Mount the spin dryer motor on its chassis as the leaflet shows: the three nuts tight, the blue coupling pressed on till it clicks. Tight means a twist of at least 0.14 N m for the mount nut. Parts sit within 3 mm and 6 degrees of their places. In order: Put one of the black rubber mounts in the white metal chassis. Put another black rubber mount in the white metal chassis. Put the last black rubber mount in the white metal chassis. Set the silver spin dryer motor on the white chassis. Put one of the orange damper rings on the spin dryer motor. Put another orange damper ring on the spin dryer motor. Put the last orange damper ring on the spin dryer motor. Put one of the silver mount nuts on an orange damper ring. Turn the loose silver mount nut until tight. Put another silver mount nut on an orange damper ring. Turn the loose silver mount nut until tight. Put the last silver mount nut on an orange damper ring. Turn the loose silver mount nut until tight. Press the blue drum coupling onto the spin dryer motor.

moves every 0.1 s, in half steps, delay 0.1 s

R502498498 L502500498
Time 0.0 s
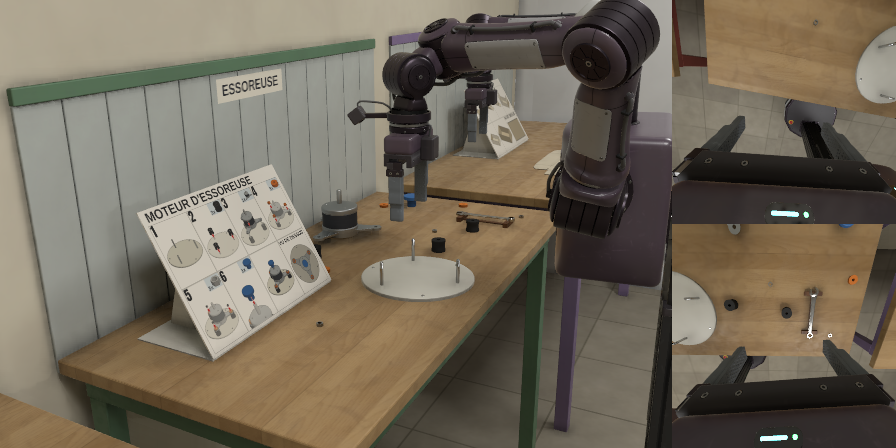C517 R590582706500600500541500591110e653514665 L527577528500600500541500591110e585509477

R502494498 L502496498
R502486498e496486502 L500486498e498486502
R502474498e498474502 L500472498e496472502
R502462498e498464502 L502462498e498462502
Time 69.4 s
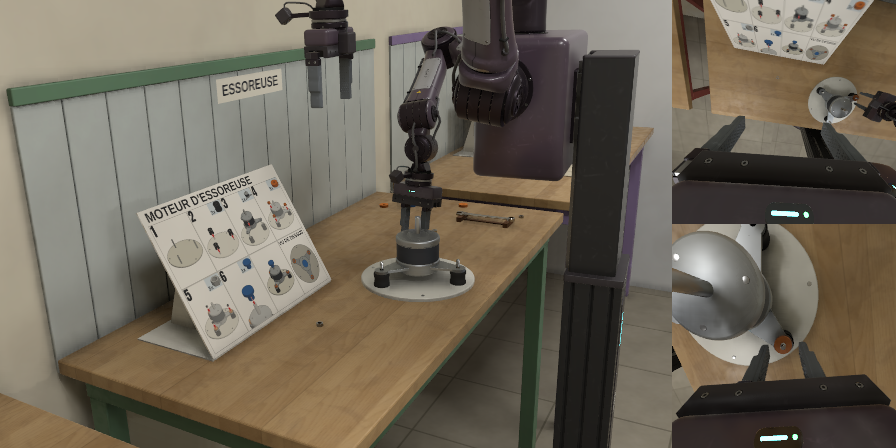C517 R542631651490599488422500562041e569525720 L496538574500600500544500590110e554471521

R497478568507512493500
R496494592509516493500e549482527
R495504606507516493500e559502532
R492506612507518493500e564518537
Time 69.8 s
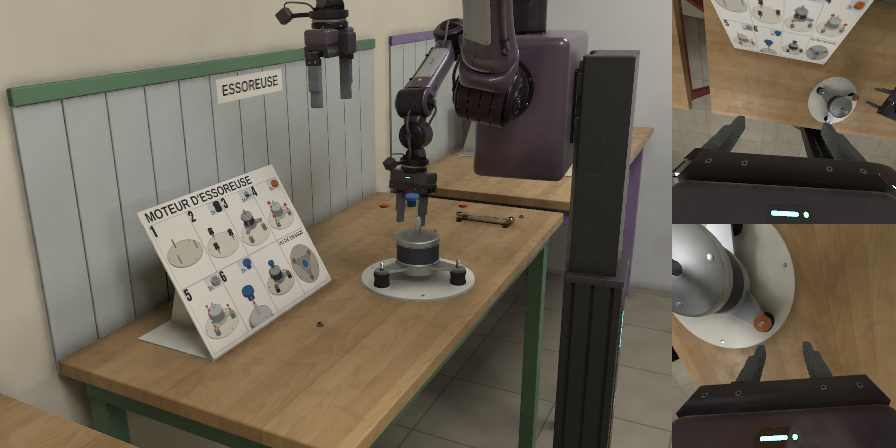C517 R541627666494600493427500569052e578520725 L496538573500600500544500590110e554471521

R494508614509518493500e559528532
R496508614509518493500e550524523
R494508612505518494500e541512514
R493508610502518496500
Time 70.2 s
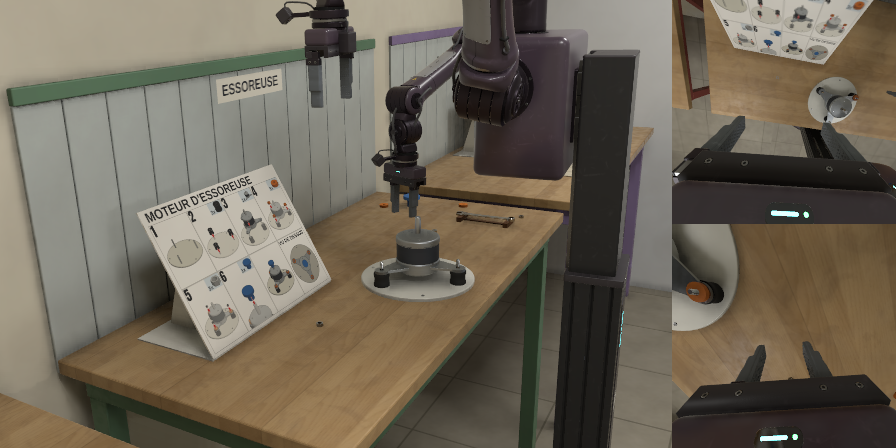C517 R539628691499600499437500578052e592525732 L496538574500600500544500590110e554471521

R491508610502518500500
R492508612502518500500
R493508610502518500500
R491508608502518500500e510516503
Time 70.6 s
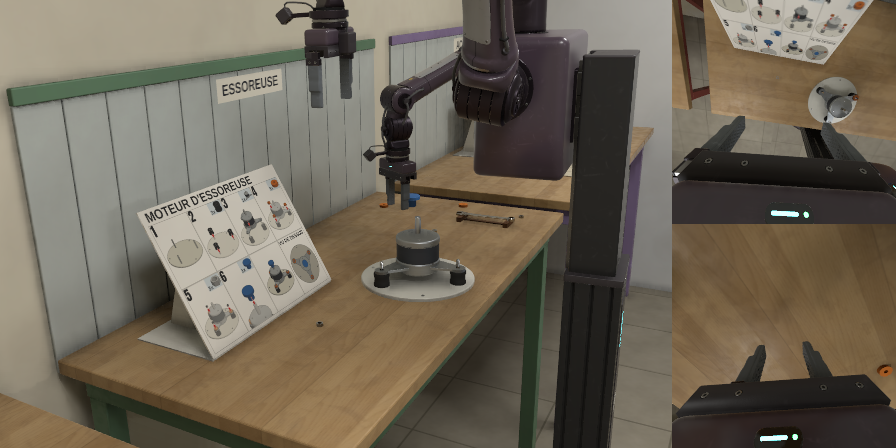C517 R537630716500600500449501586052e600526734 L496538574500600500544500590110e554471521

R491506610500520500500 Le492502503
R493506610500518500500
R491506610502518502500
R491508608502518500500
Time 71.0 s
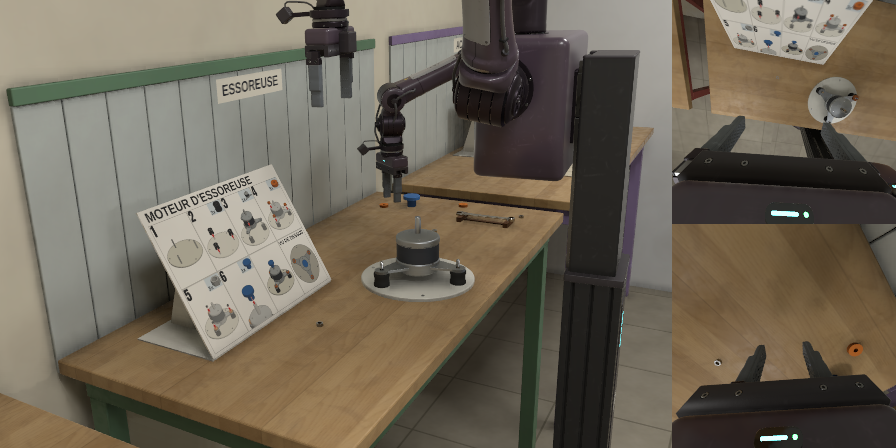C517 R535632741500600499462501592052e601529735 L496538574500600500543500590110e554471521

R491508606502518500500
R492510600502516500500
R493510584502514500500
R496512562502512500500
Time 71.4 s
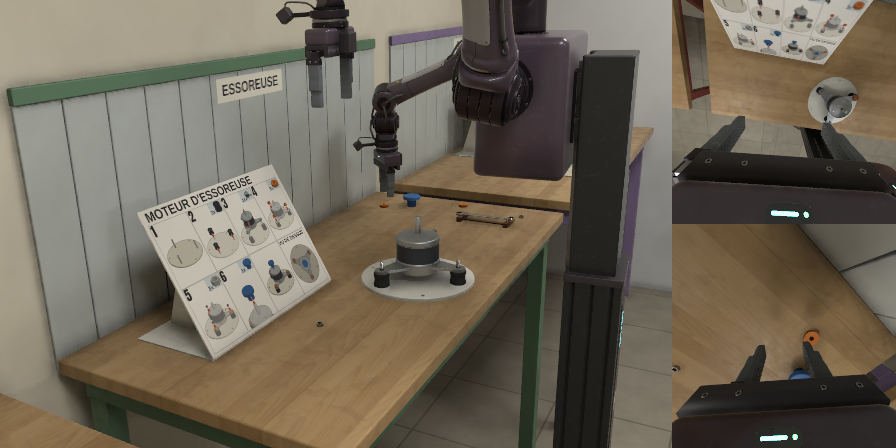C517 R533635765500600499474501597052e592533733 L496538574500600500544500590110e554471521

R498512536
R499508514502502502500
R502504502
hold
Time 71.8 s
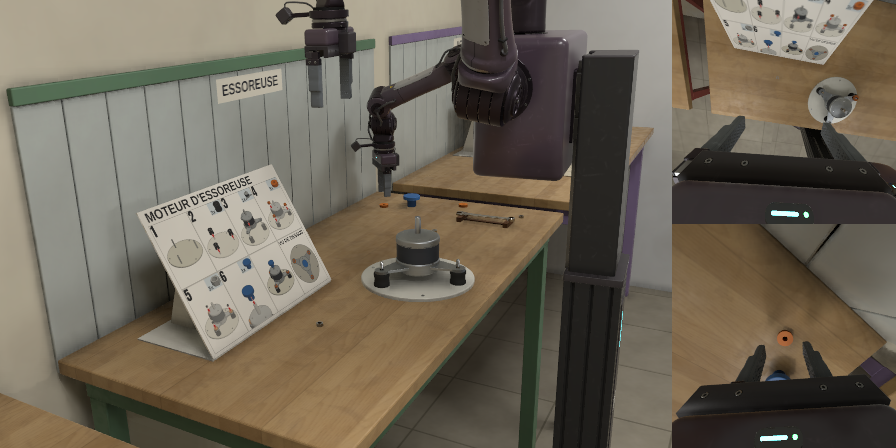C517 R532638774500600500480500598052e586537731 L496538574500600500544500590110e554471521

hold
R500498498
hold
hold
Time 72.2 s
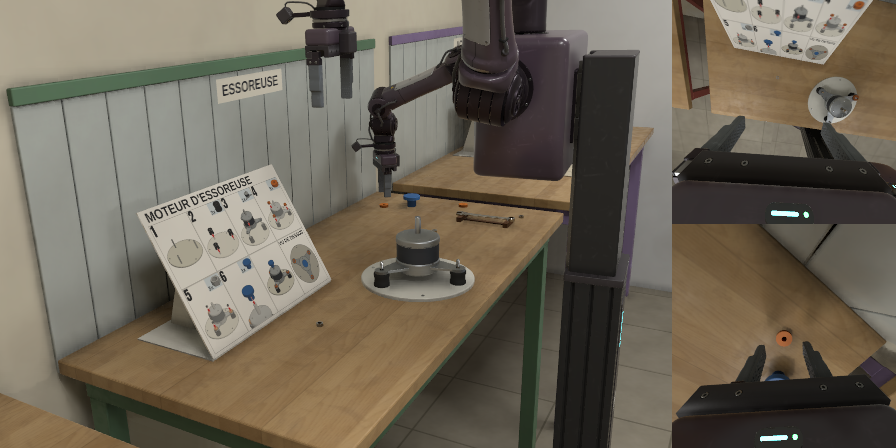C517 R532638775499600500480500598052e586537731 L497538574500600500544500590110e554471521

hold
hold
hold
R501496494
hold
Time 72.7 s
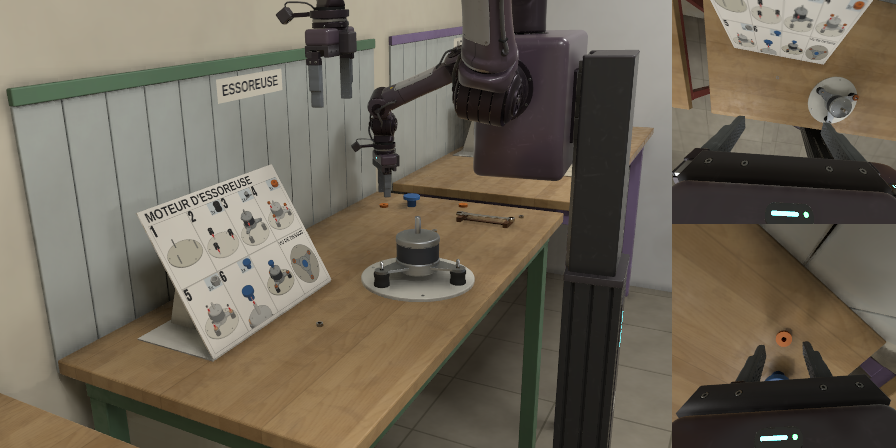C517 R532638775500600500480500598052e586537731 L497538574500600500544500590110e554471521

hold
hold
R502504496
R502510496
R500520496
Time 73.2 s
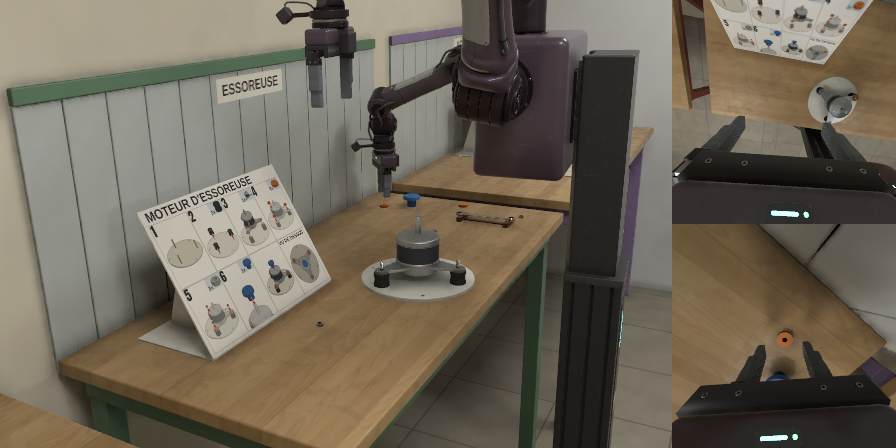C517 R532638774500600500480500598052e586537731 L496538574500600500544500590110e554471521

R498528496
R498530498500500500500
R500526498
R500518496
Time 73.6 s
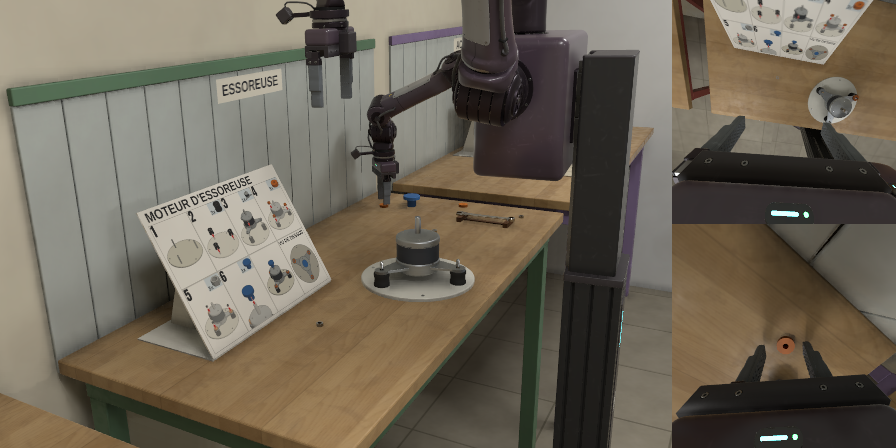C517 R531644774500600500480500598052e583541729 L496538574500600500544500590110e554471521

R502508498
hold
hold
hold
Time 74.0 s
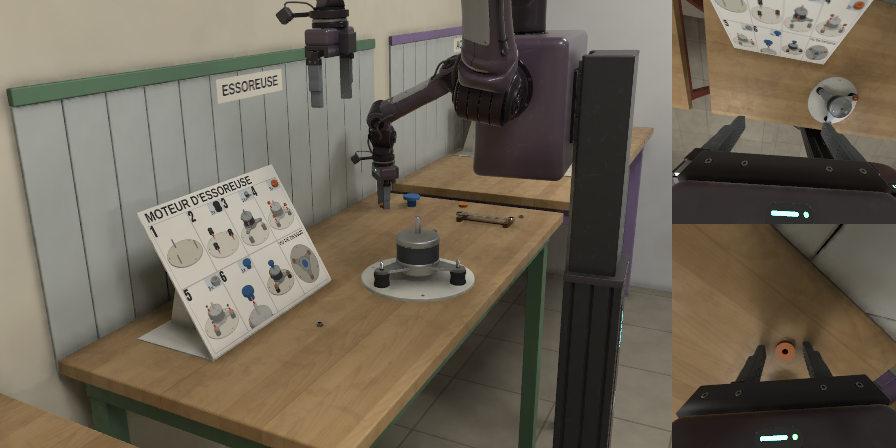C517 R531647774500600500480500598052e582543728 L497538574500600500544500590110e554471521

R502498496500500500470
hold
hold
hold
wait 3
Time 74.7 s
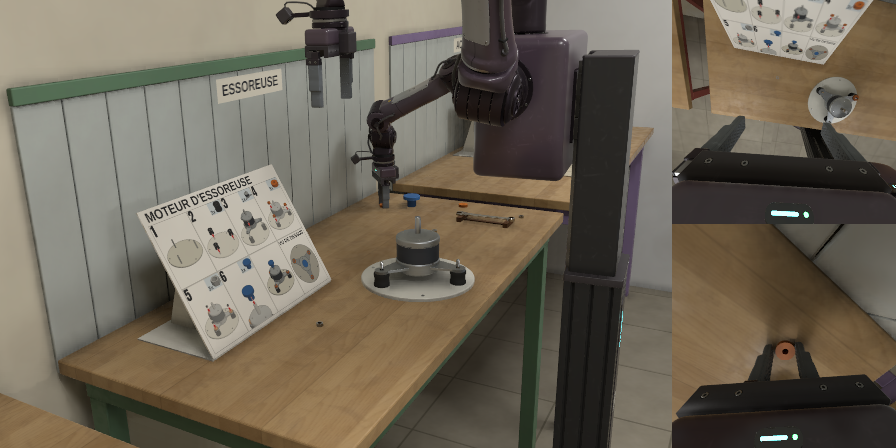C517 R531648774500600500480500598025e582543728 L496538574500600500544500590110e554471521

hold
R502496496
R503492488
R505486474500498500500
R507476454500494500500
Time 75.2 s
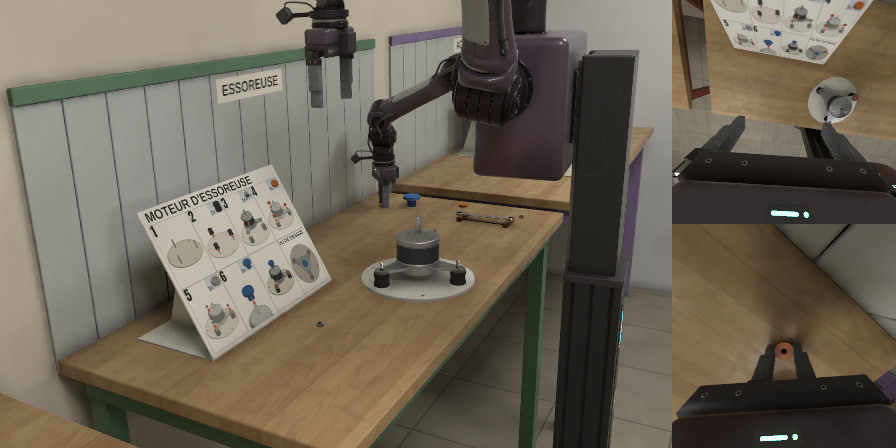C517 R531647773500600500480500598025e583543729 L496538574500600500544500590110e554471521

R507466436500492500500
R508458422500490500500
R509454410500488500500
R510452407500488500500
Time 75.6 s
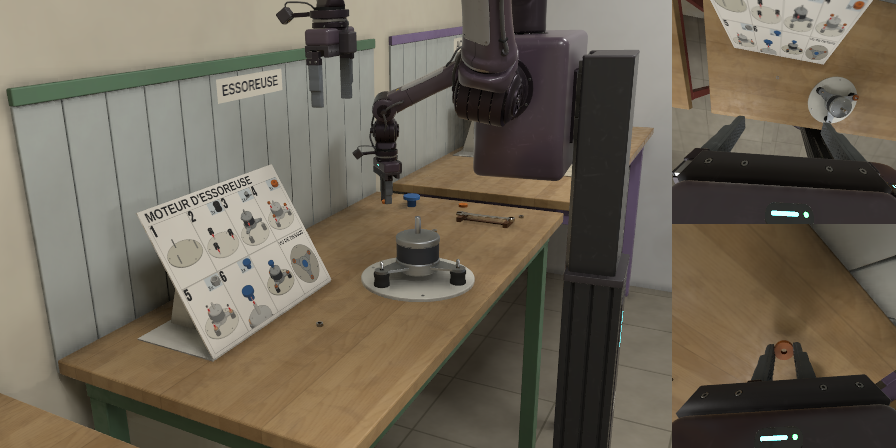C517 R533639758500600500473500596025e593536733 L497538574500600500544500590110e554471521

R510452407500488498500
R510454409498488498500
R508454408498488500500
R510456407498488500500
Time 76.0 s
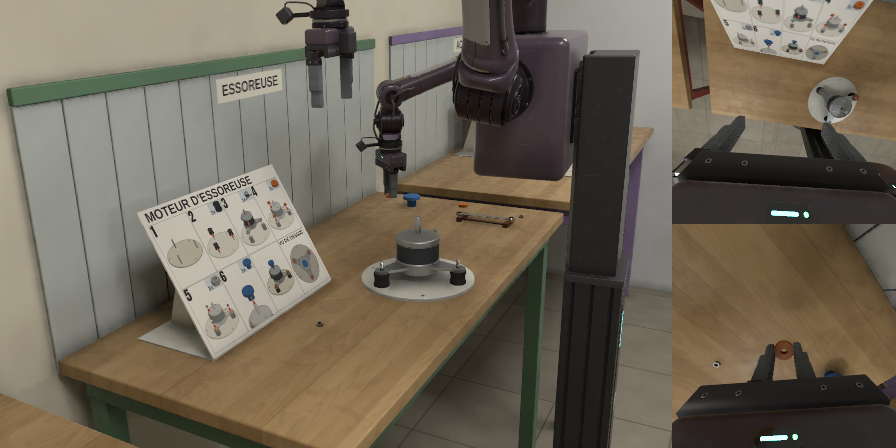C517 R534629738500600500464500593025e602531735 L496538574500600500544500590110e554471521

R510460405498488500500
R510470405500490500500e490484497
R510480403500490498500
R509490398498488498500
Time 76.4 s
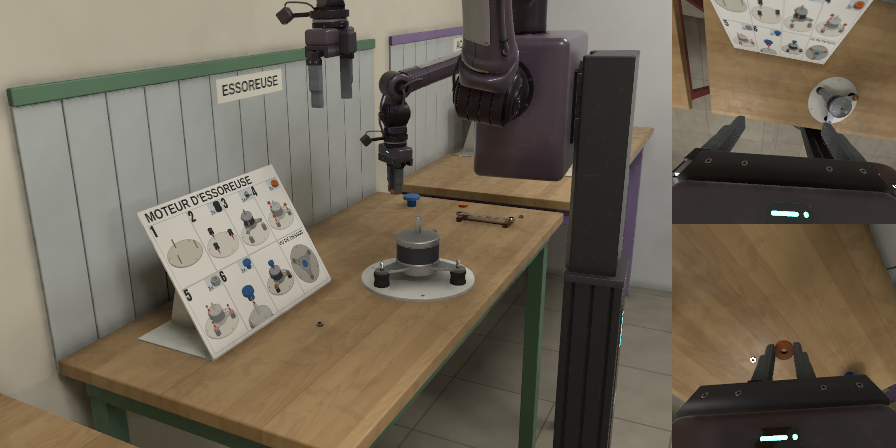C517 R536621717500600501456499590025e604528735 L497538574500600500544500590110e554471521

R509496396498488500500
R511500399500488500500
R513500397500488500500e447488486
R511500397498488500500e438478479
